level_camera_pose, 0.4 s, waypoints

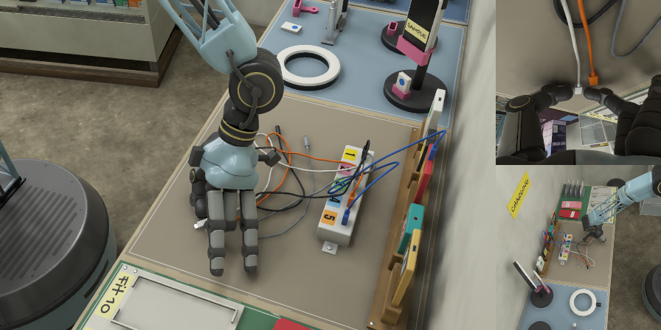R -80 713 526, -32 90 -28, 41 -13 -90, 17, tips 0 -21 158, 30 124 157, 0 19 160, -30 124 157. Camera 721, 0 73 68, 100 1 0
R480678382468590472541487410017t500500500i500500500m500500500r500500500

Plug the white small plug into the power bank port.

R480678382468590472541487410003t500506500m500492499
